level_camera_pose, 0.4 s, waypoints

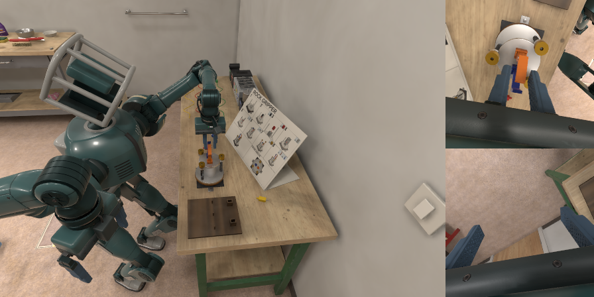R -230 488 237, 0 100 0, 29 0 96, 110. L -33 614 718, -1 100 0, -99 -1 -12, 26. Base. Camera 820, 2 66 75, 100 -3 0
R442622309500600500529500596110 L492654430499600500401499488026 B500500500

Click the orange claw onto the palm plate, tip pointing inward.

L498641447499600500401499488026
